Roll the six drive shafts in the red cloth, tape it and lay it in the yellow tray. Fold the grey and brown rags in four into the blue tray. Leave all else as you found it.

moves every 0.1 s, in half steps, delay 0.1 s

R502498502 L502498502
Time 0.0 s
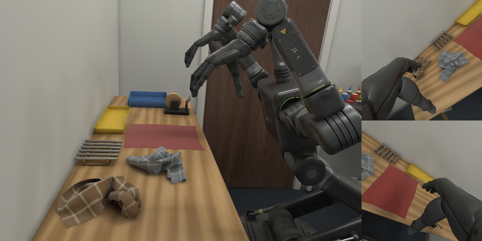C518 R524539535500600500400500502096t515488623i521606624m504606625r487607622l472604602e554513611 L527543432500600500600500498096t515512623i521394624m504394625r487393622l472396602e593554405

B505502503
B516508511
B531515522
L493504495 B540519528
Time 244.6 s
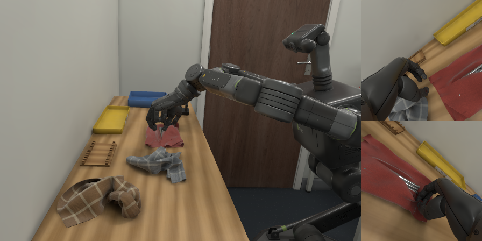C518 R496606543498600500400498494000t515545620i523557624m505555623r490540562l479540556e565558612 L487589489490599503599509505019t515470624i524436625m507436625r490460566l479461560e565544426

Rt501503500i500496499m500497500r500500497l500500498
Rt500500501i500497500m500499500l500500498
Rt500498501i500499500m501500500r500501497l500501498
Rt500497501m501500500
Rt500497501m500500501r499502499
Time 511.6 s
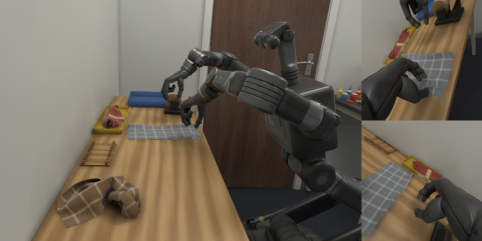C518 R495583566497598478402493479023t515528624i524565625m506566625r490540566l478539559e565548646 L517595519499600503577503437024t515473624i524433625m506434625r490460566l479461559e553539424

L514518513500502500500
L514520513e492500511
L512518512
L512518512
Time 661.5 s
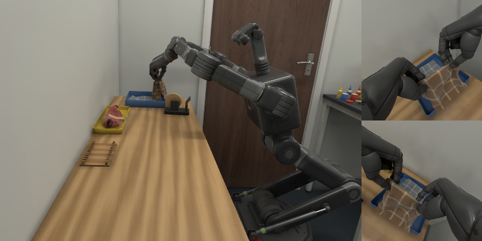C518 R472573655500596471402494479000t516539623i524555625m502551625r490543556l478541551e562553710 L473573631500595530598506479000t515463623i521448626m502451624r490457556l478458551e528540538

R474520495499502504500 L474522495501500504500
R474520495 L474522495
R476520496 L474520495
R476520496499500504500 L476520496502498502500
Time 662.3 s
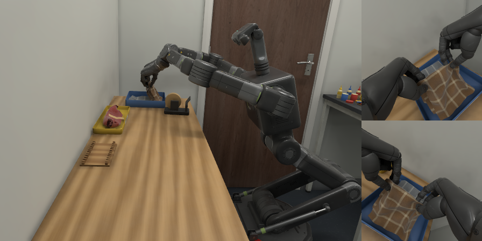C518 R461582654496596471402490480000t516539623i524555625m502551625r490543556l478541551e556555707 L461582630496595530598510480000t515463623i521448626m502451624r490457556l478458551e526548540

R476522496499502504500 L476522496501498504500
R476520496 L478522496
R476520496 L478520496
R476520498502500502500 L476522496502500502500
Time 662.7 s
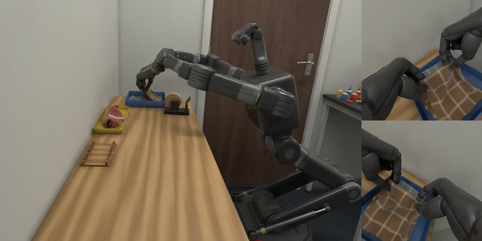C518 R455588653494595470403488481000t516539623i524555625m502551625r490543556l478541551e553556705 L456588629495595531597512481000t515463623i521448626m502451624r490457556l478458551e525552542

R476522498499502504500 L476520496
R476522496 L477522494e501516518
R476522496 L476520496500500502500
R476520496 L476520496
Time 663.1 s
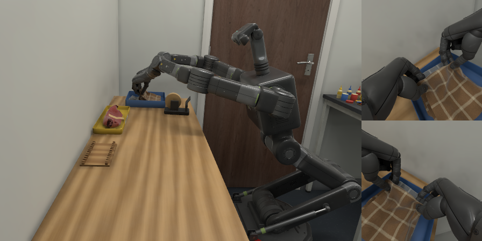C518 R449593653493595470403487482000t516539623i524555625m502551625r490543556l478541551e549558703 L450593629494595531597513481000t515463623i521448626m502451624r490457556l478458551e525556544

R478520496 L480520496
R484514497 L485516495
R490508498 L491510496
hold
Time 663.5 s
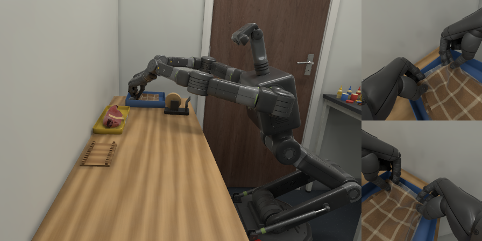C518 R445597653493595470403487482000t516539623i524555625m502551625r490543556l478541551e546559701 L446597629493595531597513481000t515463623i521448626m502451624r490457556l478458551e525559548

R500498498
hold
R502498498
hold
R502500498 L500500498
R500502498e495496495 L500502498
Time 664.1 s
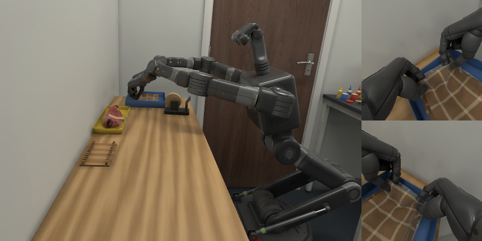C518 R444597653493595470403487482000t516539623i524555625m502551625r490543556l478541551e545560700 L445597629493595531597513481000t515463623i521448626m502451624r490457556l478458551e525560548

R498502498 L500504498
R498500498 L501502496
R500502498
hold
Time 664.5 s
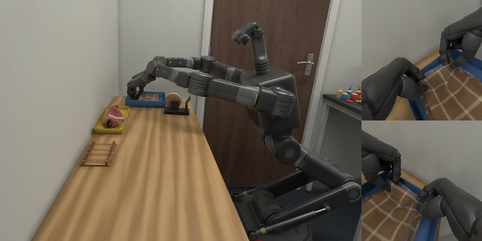C518 R444598653493595470403487482000t516539623i524555625m502551625r490543556l478541551e545559700 L445598628493595531597513481000t515463623i521448626m502451624r490457556l478458551e525561549

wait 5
Rt502525489m503489494
Rt501517493i498493497m504494496r500499502l501499501 Lt502482493i500508496m503505496r500501502l501501501
R500496498t500500499i499504500m505507500r500499503l501498506 L502496498t501498498i502495499m503494499r500501503l501501503
Rt499489501i500512501m503514501r500498508l501498505 Lt500509501i503484501m502484501r500502508l501502504
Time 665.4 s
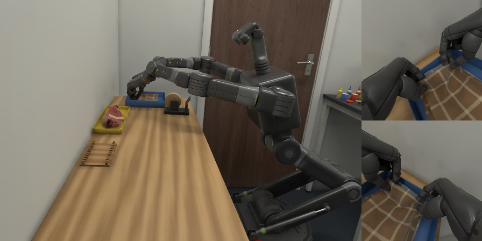C518 R444599653493595470403487482000t516539623i524555625m502551625r490542556l478541551e545559700 L444599628493595531597513481000t515463623i521448626m503450624r490457556l478458551e525561549

Rt498486501i500512500m502516500r500499505 Lt499512501i501485500m502483501r500501505l501502507
Rt498486501l500500502 Lt499512502m502486502
Rt499494500m501505500r500500502l500500502 Lt500505500i500497499m501495500r500500502l500501504
Rt500499500i500501500 Lt500501500r500500502
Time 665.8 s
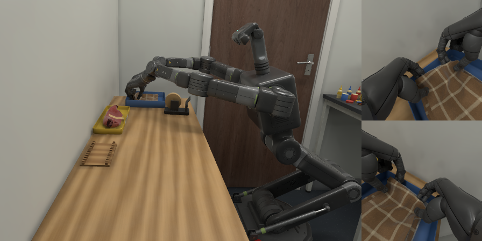C518 R443598653493595470403487482024t515527624i524567625m506567625r490541563l479539556e544559700 L444598629493595531597513481025t515473624i524432626m506433625r490459563l479461558e525561550

Rr500500502l500500502 Li500501500r500500502
Ri500499500r500500502 L503496496m500501500r500500502
R502496498l501500502
R500496498 L503496496
R500494498 L502496498
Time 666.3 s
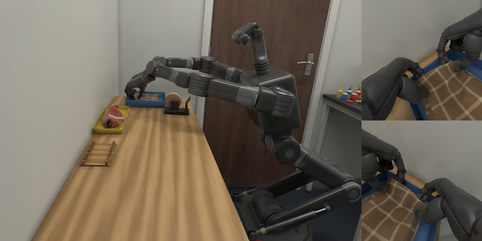C518 R443598653493595470403487482026t515526624i524567625m506568625r490540566l479539559e544559700 L444598628493595531597513481026t515474624i524433625m506432625r490459566l479461560e525561550

hold
R500496498 L503496496
R500496498
hold
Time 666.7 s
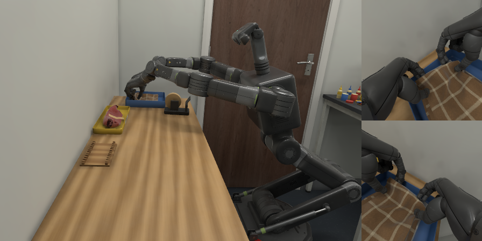C518 R443598653493595470403487482026t515526624i524567625m506568625r490541566l479539560e544559699 L444598628493595531597513481026t515474624i524433625m506433625r490459566l479461560e525561550

hold
R500490498t500496500i500504500m500503500 L500492498t500503500i500497500m500497500
R498484498 L498484498t500504500i500496500m500496500
R498474498m500503500 L501476496
R498468500 L501470496
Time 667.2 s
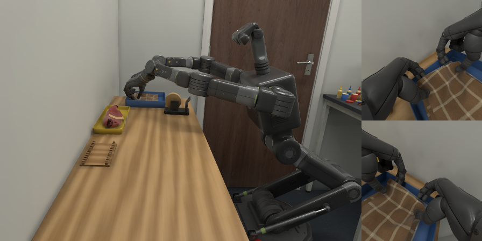C518 R443597653493595470403487482031t515524624i524570625m506570625r490541566l479539560e544559699 L443597628493595531597513481031t515476624i524430625m506430625r490459566l479461560e526561551

R500464502 L501464494
R502466502 L503464494
R504466503 L506466491
R506466503 L508468489
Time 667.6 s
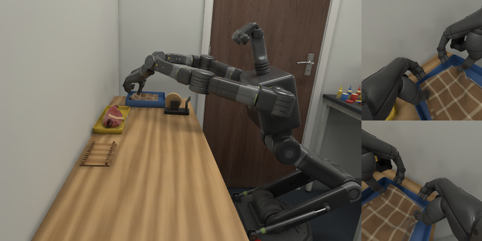C518 R442591653493595470403487482034t515522624i524571625m506571625r490541566l479539560e543557698 L442591628493595531597513481034t515478624i524429625m506429625r490459566l479461560e527558553

R511468504502498498500 L512468488500500498500
R515470507 L517470487
R517470507501500496500 L521470488500500498500
R517470507501500496500 L519470487498500498500
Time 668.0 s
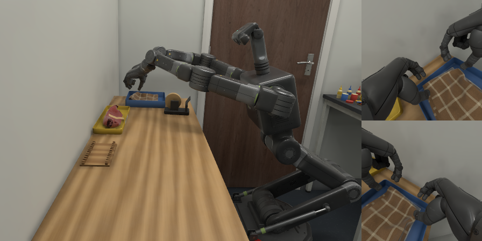C518 R443585655494595471403488481034t515522624i524571625m506571625r490541566l479539560e544555698 L444585626494595531597512481034t515478624i524429625m506429625r490459566l479461560e527555550

R517470505 L519472487499502496500
R517470507501498496500 L519472487
R517470507 L519470487501502496500
R515472505501498496500 L519470487
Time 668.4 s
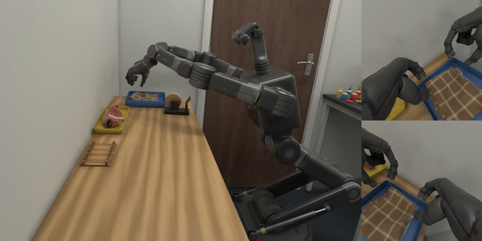C518 R447579656496596471402490481034t515522624i524571625m506571625r490541566l479539560e545553699 L447579624496595530598510480034t515478624i524429625m506429625r490459566l479461560e526551546

R517472507 L519472487498500498500
R517470505500500498500 L519472487498500498500
R515476505500500498500 L516476491e505482497
R510482502 L512484492500502498500
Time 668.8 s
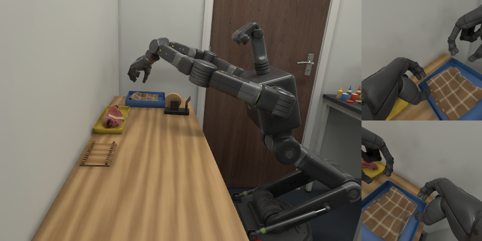C518 R450574658498596471402492480034t515522624i524571625m506571625r490541566l479539560e546551699 L451573622498595530598508480034t515478624i524429625m506429625r490459566l479461560e526548543

L507490493
R502494498
Re497494495
hold
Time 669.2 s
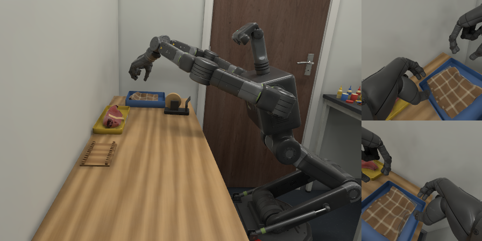C518 R451572659499596471402493480034t515522624i524571625m506571625r490541566l479539560e547550699 L452571621499595530598507479034t515478624i524429625m506429625r490459566l479461560e527546542

R502496498502500500500
hold
R503498496 Lt500503500i500497500m500497500
R503500492502502498500 L506494489498498500500t500509500i500491500m500491500
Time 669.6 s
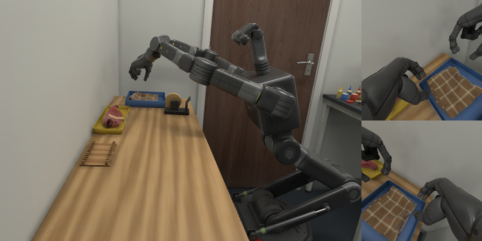C518 R451571659499596472402493480034t515522624i524571625m506571625r490541566l479539560e547549699 L452571621500595530598507479034t515478624i524429625m506429625r490459566l479461560e527546542

R504504489504504499500 L512488480498498502500t500514500i500486500m500486500
R504506480508506499500 L519476465495496503500t500517500i500484500m500483500
R503508474510508500500 L525468454493496503500t500516500i500485500m500485500
R503510470512508500500 L530464447491494504500t500510500
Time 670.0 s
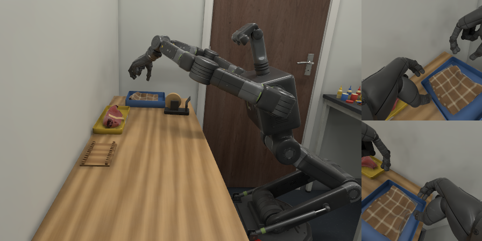C518 R451573657499597474402494482034t515522624i524571625m506571625r490541566l479539560e547549699 L454569618498596528598508480060t515491624i524415626m507415625r490459566l479461560e527544537

R503512470514510501500 L530466447493494505500
R503514470514510501500 L528466446491494504500
R503512470512508500500 L528468446491494502500e513470460
R503512472510508500500 L530472445493496503500
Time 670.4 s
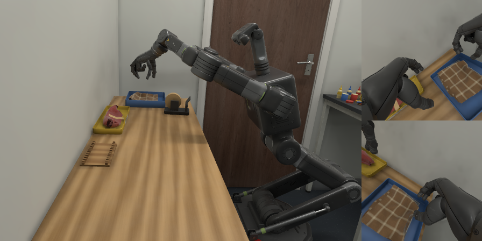C518 R451576651498599484401496488034t515522624i524571625m506571625r490541566l479539560e546546697 L459563607494597522598510484080t515501624i524406626m507406625r490459566l479461560e528538526

R505510474508508499500 L531478443495496503500
R505510474508506499500 L532484439495496503500
R502510476506504499500 L531488441496496501500
R502510476504504499500 L532490439496496501500
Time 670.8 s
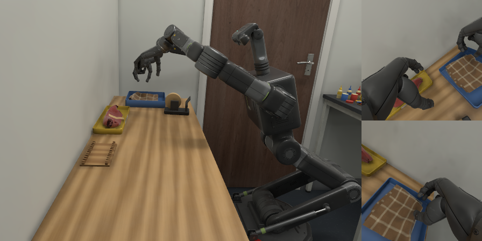C518 R451579647497599490400496493034t515522624i524571625m506571625r490541566l479539560e544545694 L465558595491598518598512487080t515501624i524406626m507406625r490459566l479461560e531533515

R504512478504504501500 L532490439497496504500e521488443
R504510478504504501500 L532490439497494504500
R502508478504504501500 L532490439495494503500
R502510476504504499500 L531490441
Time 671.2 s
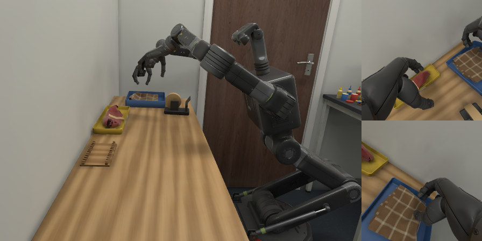C518 R452582642497600493400497496034t515522624i524571625m506571625r490541566l479539560e542544692 L471557582488598515599514490080t515501624i524406626m507406625r490459566l479461560e536531502

R502512478504504499500 L531492441498496502500
R504510476504504501500 L532492439497496504500
R504508478504504501500e489492484 L532490439495496503500
R504508478504504501500e489488482 L531490441496496501500
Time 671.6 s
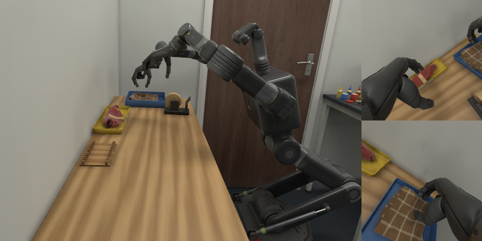C518 R452584638497600496400497499034t515522624i524571625m506571625r490541566l479539560e540543690 L477556570485598513599516493080t515501624i524406626m507406625r490459566l479461560e541531491

R502508478504504501500 L529492444498496502500
R503506482504502501500 L522494455498496502500
R502506490502502498500 L516494468
R501502494 L509496485
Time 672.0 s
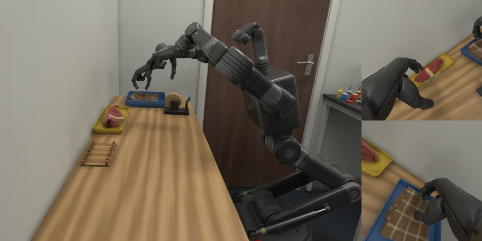C518 R452586634497600499400497501034t515522624i524571625m506571625r490541566l479539560e538541687 L483554559483598510598517496080t515501624i524406626m507406625r490459566l479461560e547532482

hold
hold
hold
hold
hold
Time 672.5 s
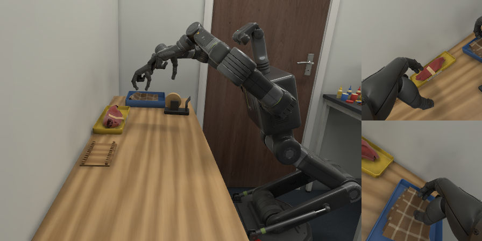C518 R452587633498600500400498502034t515522624i524571625m506571625r490541566l479539560e538541686 L484554557483598510598517496080t515501624i524406626m507406625r490459566l479461560e547532481

L502498500
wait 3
R500502500
R498506500
R496512499
R494514499
